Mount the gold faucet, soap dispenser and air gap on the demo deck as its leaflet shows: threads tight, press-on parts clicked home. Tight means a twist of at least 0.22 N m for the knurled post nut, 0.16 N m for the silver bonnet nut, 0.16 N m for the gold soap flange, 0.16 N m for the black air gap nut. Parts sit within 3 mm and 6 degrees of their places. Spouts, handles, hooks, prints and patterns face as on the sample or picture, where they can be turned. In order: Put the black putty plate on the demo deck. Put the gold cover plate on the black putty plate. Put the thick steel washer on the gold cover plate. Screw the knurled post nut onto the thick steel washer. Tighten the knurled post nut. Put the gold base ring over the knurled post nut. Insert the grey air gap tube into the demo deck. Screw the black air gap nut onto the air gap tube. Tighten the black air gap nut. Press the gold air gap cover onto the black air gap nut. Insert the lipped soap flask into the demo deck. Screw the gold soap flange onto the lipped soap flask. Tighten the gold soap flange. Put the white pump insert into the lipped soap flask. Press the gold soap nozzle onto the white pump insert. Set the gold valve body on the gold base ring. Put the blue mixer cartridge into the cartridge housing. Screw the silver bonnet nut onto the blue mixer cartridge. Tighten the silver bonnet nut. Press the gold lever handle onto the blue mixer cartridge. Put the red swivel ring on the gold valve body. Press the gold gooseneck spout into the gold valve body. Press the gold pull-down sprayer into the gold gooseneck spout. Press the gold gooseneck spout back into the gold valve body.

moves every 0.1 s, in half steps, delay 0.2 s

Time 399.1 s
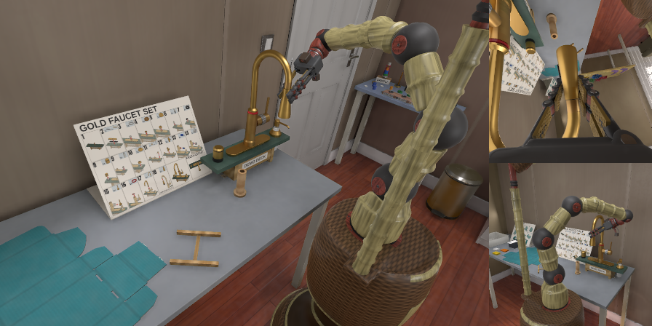C535 R555603510448557436570484430031e623539457

R504486498
hold
R504486498
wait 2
R504484498
R504482498
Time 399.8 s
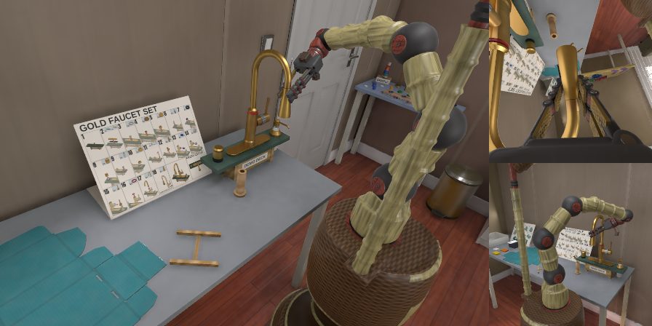C535 R555602510448557436569484430032e624539456

hold
R504482498
hold
hold
R505480497
R505476497
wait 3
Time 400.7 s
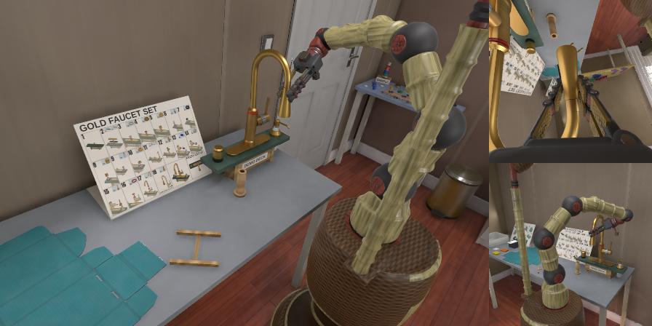C535 R554602510449557436569483430032e624539456

hold
R507478498
R507474498
hold
hold
hold
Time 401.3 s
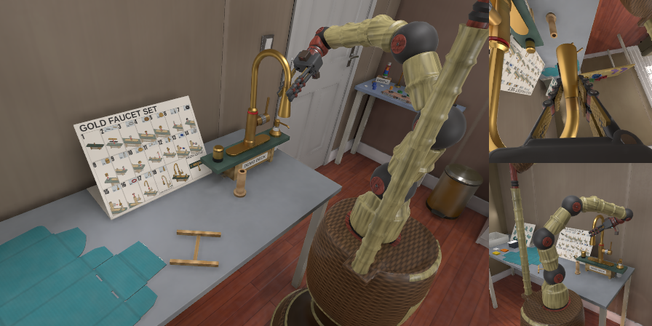C535 R554600510449557436569483430030e624538456

R504480498500498503490
R504478498
hold
R507480498
hold
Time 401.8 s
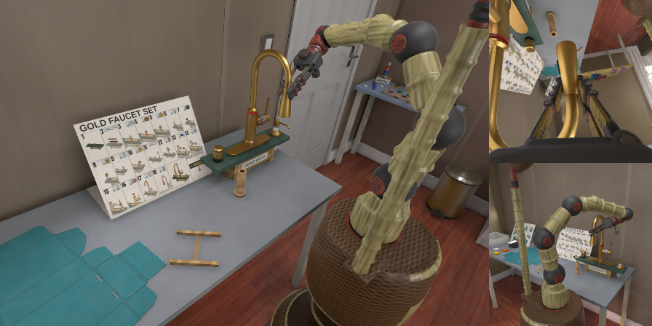C535 R554599510449557435570483430029e624538456

hold
hold
hold
R506480499
R503480503
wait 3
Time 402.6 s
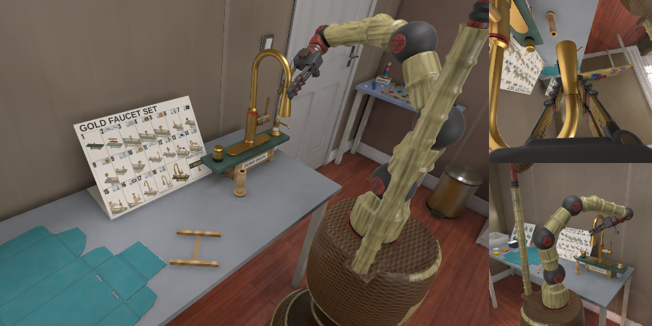C535 R554599510449556435570483431029e623538457

R503480500
R502480501
hold
hold
hold
hold
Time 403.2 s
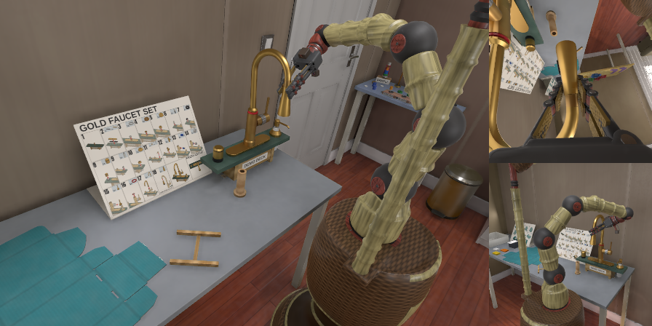C535 R554599510449557435570483431029e623538457

R507488498503500505500
R509496495506500508500
R512502492507500511500
R513508490507502511500
R513512490505502509500
R513518490506500508500
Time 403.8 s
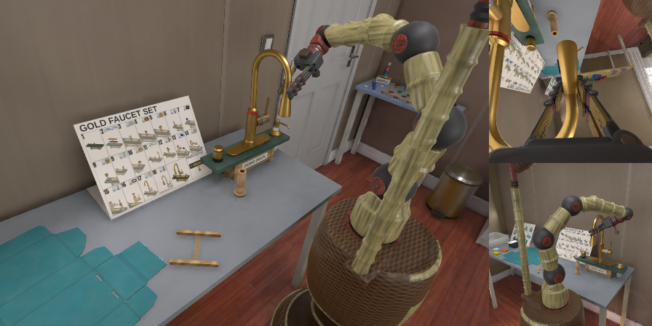C535 R555600509447556436570487430029e624538454

R508520494505500507500
R507514495
R505506497
R504500498502500501500
hold
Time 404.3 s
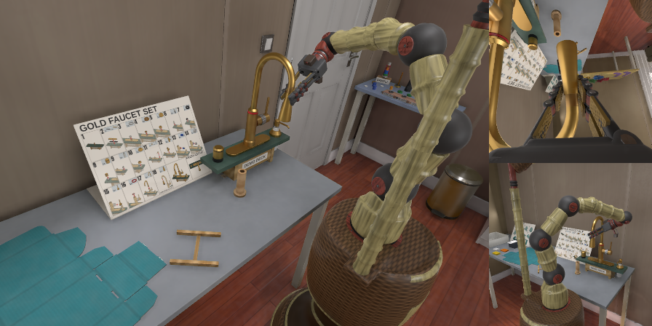C535 R557604507443555439571495429029e626539452

R501498498
R501498498500500500519
hold
hold
hold
hold
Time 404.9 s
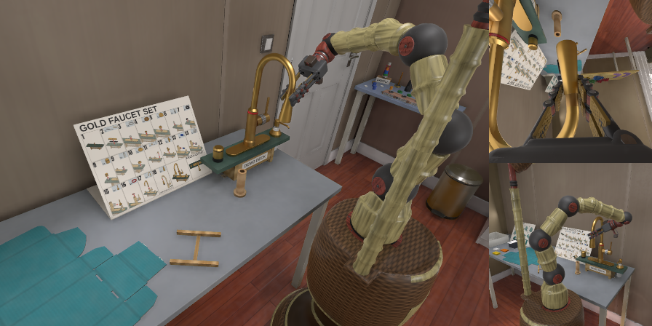C535 R557604508443555439571495430039e626539452

hold
hold
hold
R509490505
R517482514500500500504
R528470529
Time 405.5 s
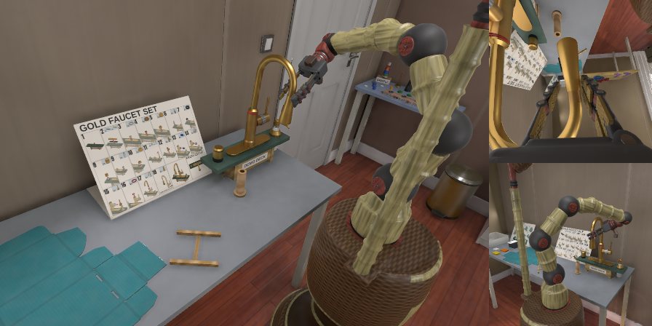C535 R558603508443555439571495429048e626539452

R538464539
R539462550
R531470554502502501500
R507492558503506503500
R480510559503508503500
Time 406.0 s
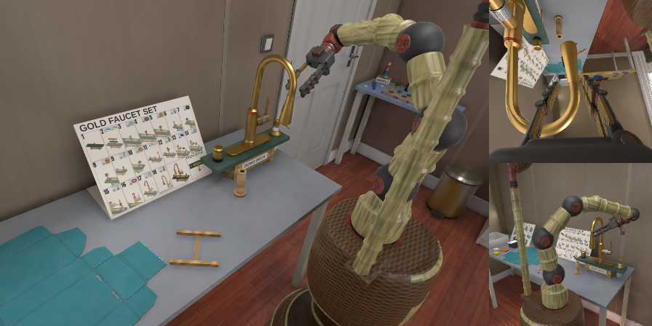C535 R566596520442556440570495429052e627539459

R446520562503508503500
R421520567502508504500
R412522565502508504500
R415522559502510504500
R423516543502510504500
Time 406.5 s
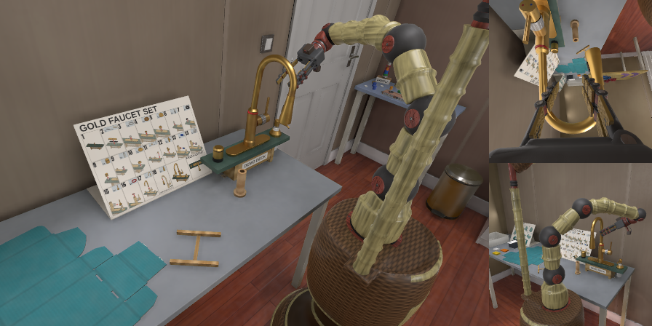C535 R550602538438555444566498425052e621544474

R436508524
R453504510500506503500
R469502503
hold
R497496497
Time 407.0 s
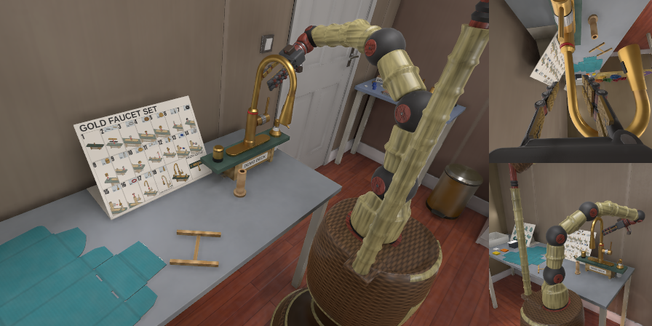C535 R537604543434554447562499422052e616548481

hold
hold
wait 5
R495502493
R492506488
R483512480
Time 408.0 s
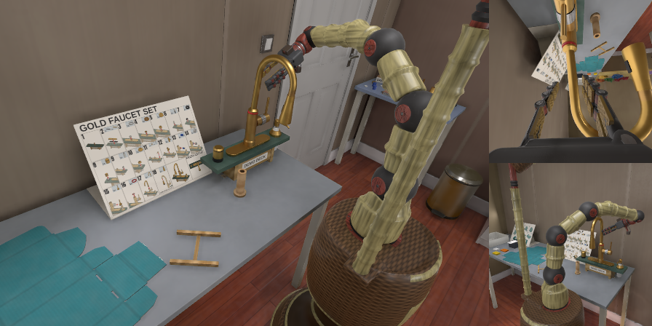C535 R537604543434554448562499421052e616548481

R476516475
R475520474
R477518478
R484510482
R492506488502502501500
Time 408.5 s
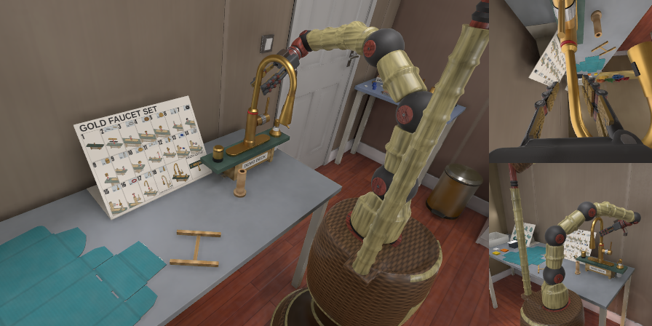C535 R532609539434554448562499421052e614548478

hold
hold
hold
R500496500500500500461
R500496497
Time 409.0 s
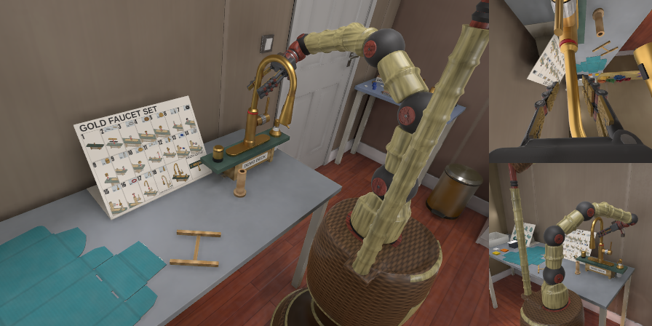C535 R530611537433554449561500421052e614548477

hold
hold
hold
hold
hold
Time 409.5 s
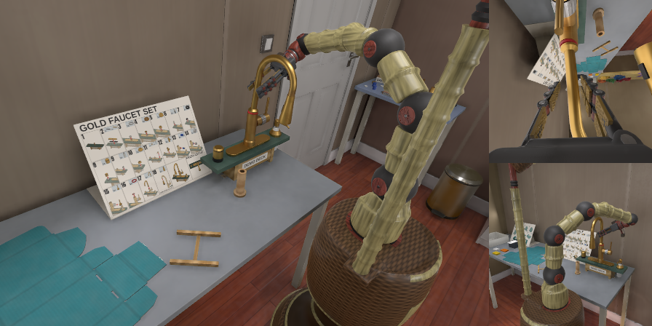C535 R530610537433554448561500421038e614548477

hold
hold
hold
hold
hold
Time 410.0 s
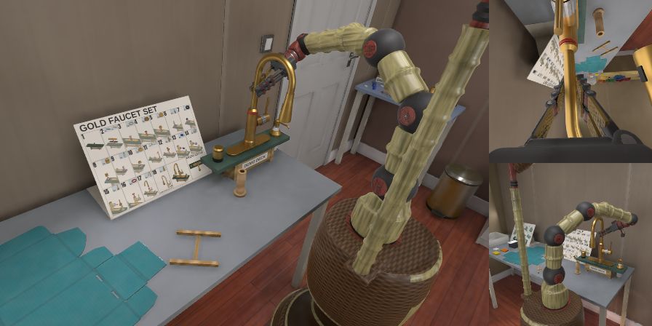C535 R530610537433554448561500421024e614548477

hold
hold
R501498498500502500500
R501500498500504500500
R501506498
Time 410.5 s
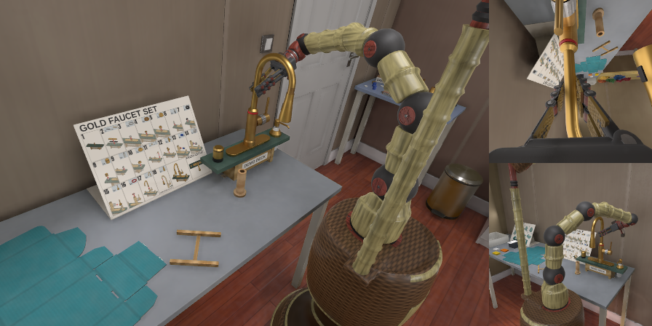C535 R530610537433554449561500421023e614548477

R501512498
R500518500
R500520500
R498522499
hold
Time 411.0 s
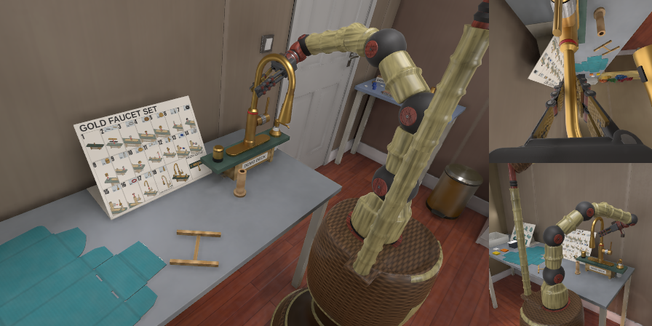C535 R530611537432553450560501420023e614548477

hold
R501512498
R503504497
R503498497
R504492495502500501500
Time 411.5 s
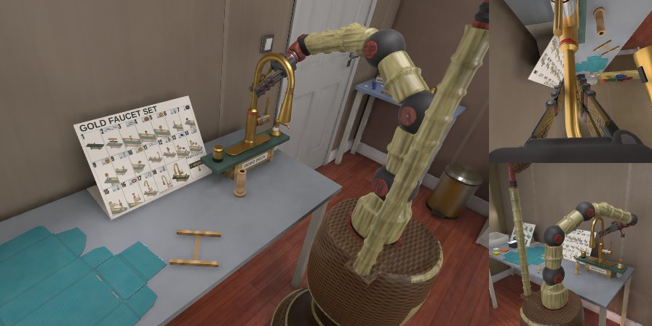C535 R529611537433554449560500420023e614548477

hold
R505490497
hold
hold
R503496497500500500500
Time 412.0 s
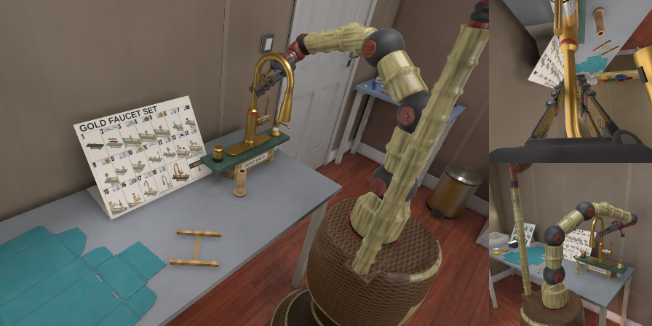C535 R529611537433554449560499420023e614547476

hold
hold
hold
R501498498
hold
hold
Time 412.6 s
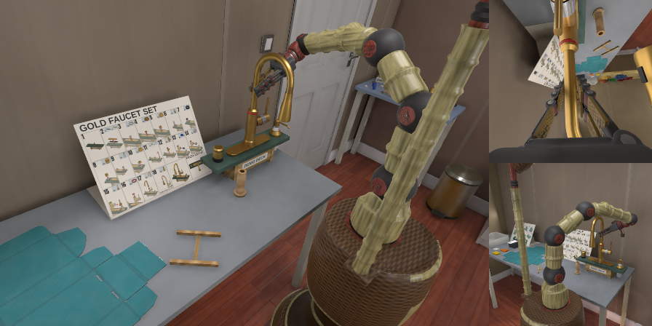C535 R529611537433554449560499420023e614548477

hold
R501498498500500500519
hold
hold
hold
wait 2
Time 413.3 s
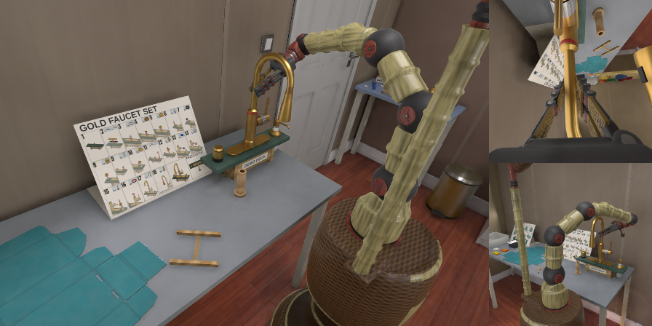C535 R529611537433554449560499420028e614548477

hold
hold
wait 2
R510488500502500501500
R521478507502500504500
R533468517
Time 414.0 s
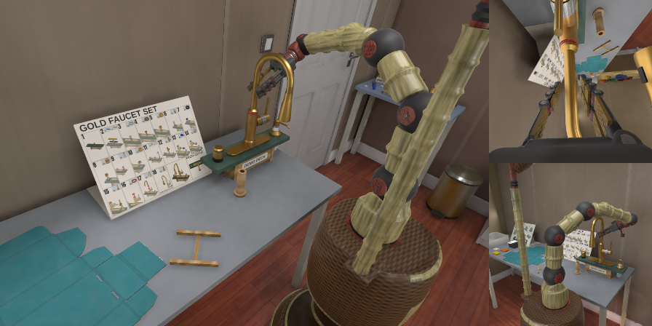C535 R529611537433554449560499420042e614548477

R541466526502500501527
R546462533
R550460537
R555458538
R556454539
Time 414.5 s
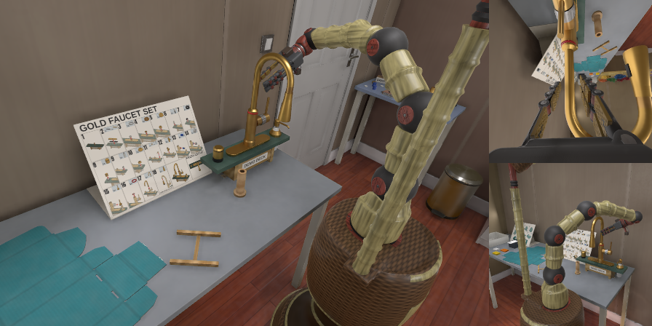C535 R540602544432554450560501420042e617547479

R550458534
R538466526
R524478518
R514484509
hold
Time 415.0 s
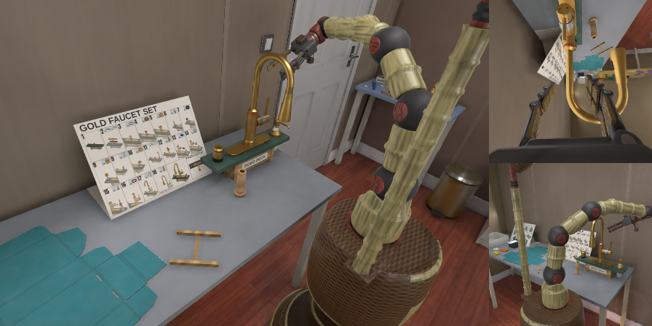C535 R551594553432554450560501420069e621547485

hold
R501496496
hold
hold
hold
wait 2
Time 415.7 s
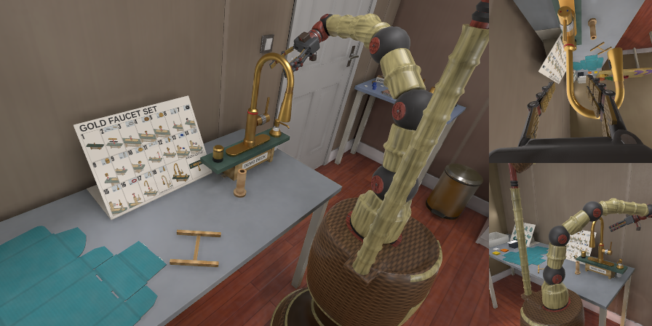C535 R552593553432554450560500420069e621547485

hold
hold
hold
hold
R499496494
hold
hold
R500498497
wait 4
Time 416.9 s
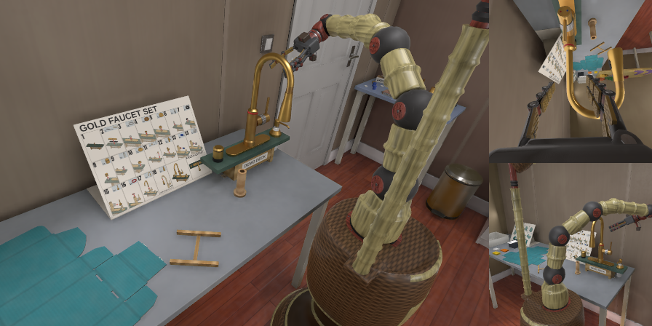C535 R552593553432554450560500420069e621547485

hold
hold
hold
hold
hold
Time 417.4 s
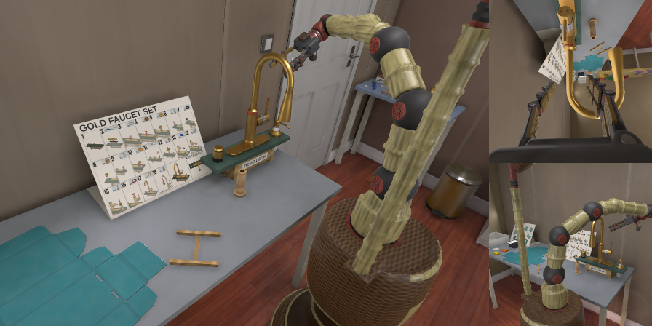C535 R552593553432554450560501420069e621547485

hold
hold
hold
hold
hold
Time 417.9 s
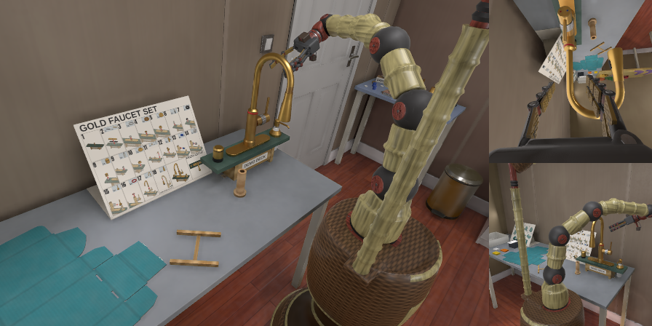C535 R552593553432554450560501420069e621547485

done
